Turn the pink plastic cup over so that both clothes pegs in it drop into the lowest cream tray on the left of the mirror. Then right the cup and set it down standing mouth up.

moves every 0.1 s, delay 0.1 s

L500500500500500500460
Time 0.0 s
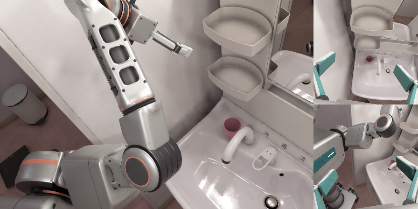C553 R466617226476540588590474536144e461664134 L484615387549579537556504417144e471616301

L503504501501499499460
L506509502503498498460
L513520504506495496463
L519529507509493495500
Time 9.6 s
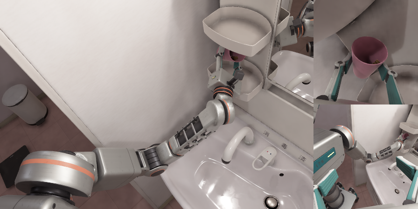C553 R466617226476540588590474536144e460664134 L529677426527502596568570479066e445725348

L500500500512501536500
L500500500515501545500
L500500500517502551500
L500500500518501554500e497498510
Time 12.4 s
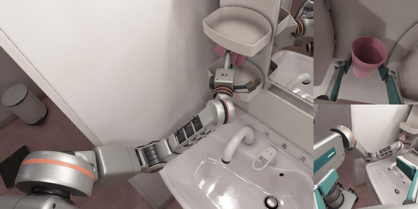C553 R466617227476540588590474536144e460664134 L529677426527502596509599495066e444725351

L500500500484499449500
L499500499486499458500e500501496
L494499495489500473500
L487498489492501486500
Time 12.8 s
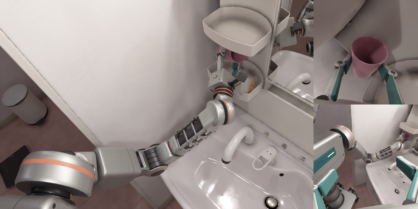C553 R466617227476540588590474536144e460664134 L529677426527502596563576481066e445726348

L475496479492503494500
L466495469491504496500
L459499461489504496500
L456506456488504496500
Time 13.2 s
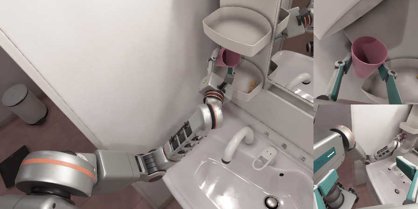C553 R466617227476540588590474536144e460664133 L521676418532509594569566471066e442729344

L458519456487505496500
L463532458486505496500
L472546465486505496500
L481556471486505496500
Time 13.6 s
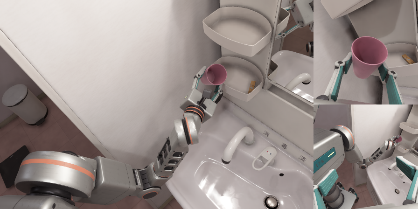C553 R466617226476540588590474536144e461664134 L508682402539520590570557457066e436736331

L490563478486505496500
L497567484485506496500
L503568489485506496500
L508568492485507495500
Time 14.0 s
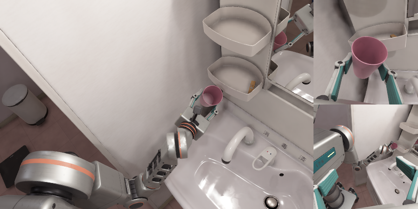C553 R466617226476540588590474536144e461664133 L505704395546532583570544444066e421744325

L512568496485507495500
L515566498485507495500
L518566501484507495500
L521565502484507495500
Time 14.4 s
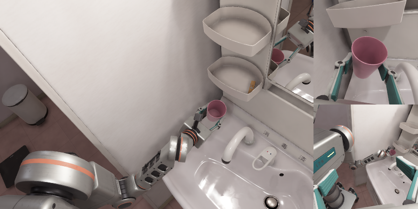C553 R466617226476540588590474536144e460664133 L509727393555542572568529432066e408747326

L523564504483508494500
L526562505483508494500
L526560506485507495500
L526556505489505496500
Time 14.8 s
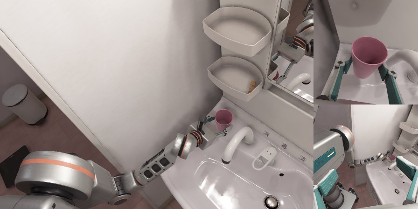C553 R466617226476540588590474536144e460664133 L517749395564551558563510423066e402748330

L522549503
L518540501
L512528500
L507518500500501500500
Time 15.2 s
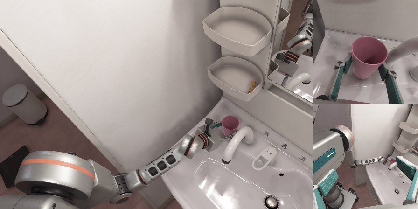C553 R466617227476541588590474536144e460664133 L524766397567553553561502420066e403747331

L503509500
hold
hold
hold
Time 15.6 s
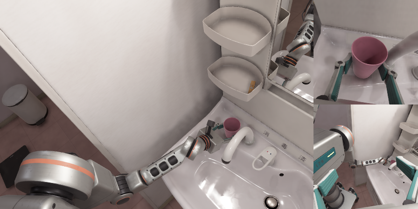C553 R466617226476540588590474536144e460664133 L525769397568552552560502420066e404747330

L500501500500500500519
hold
hold
hold
L498498498
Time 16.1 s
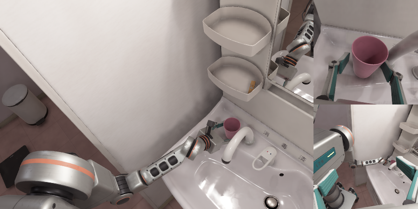C553 R466617226476540588590474536144e460664133 L525769397568552552560502420085e404747330

L495495496499499501500
L488489492e494502493
L482482489498498502500e491503492
L476474487498498503500e488503492
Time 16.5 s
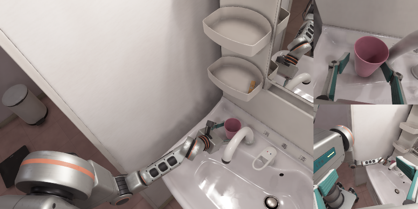C553 R466617227476540588590474536144e460664133 L524767395567553552560502420085e403747329

L473465486498498503500
L473461487498498503500
L475461490498497503500
L481467493498498503500
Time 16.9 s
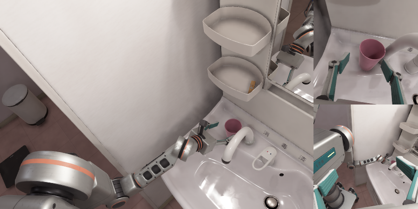C553 R466617227476540588590474536144e461664134 L515757390564556552562502422085e399748327

L487474496498498503500
L493484498
L496491499
hold
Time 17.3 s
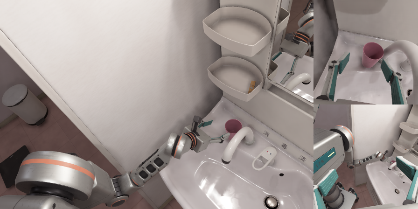C553 R466617227476540588590474536144e461664134 L510747388561559552564502423085e400748329

hold
hold
hold
hold
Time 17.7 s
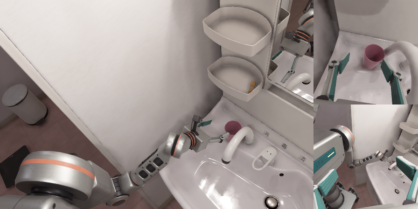C553 R466617226476540588590474536144e460664134 L509747388561560552564502423085e400748329

hold
hold
hold
hold
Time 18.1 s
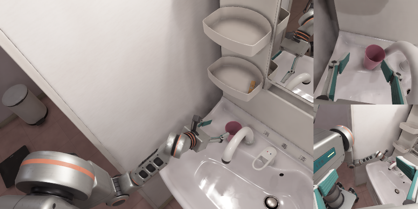C553 R466617226476540588590474536144e461664133 L509747388561560552564502423085e400748329

hold
hold
hold
hold
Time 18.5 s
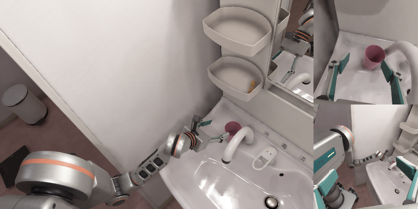C553 R466617226476540588590474536144e461664133 L509747388561560552564502423085e400748329

hold
hold
hold
hold
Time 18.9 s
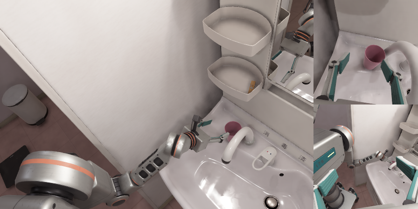C553 R466617226476540588590474536144e461664133 L509747388561560552564502423085e400748329

hold
hold
hold
hold
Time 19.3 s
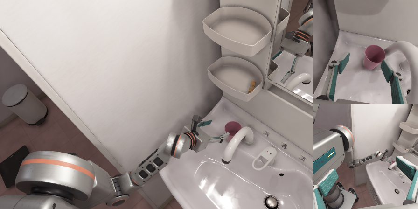C553 R466617226476540588590474536144e461664133 L509747388561560552564502423085e400748329

done
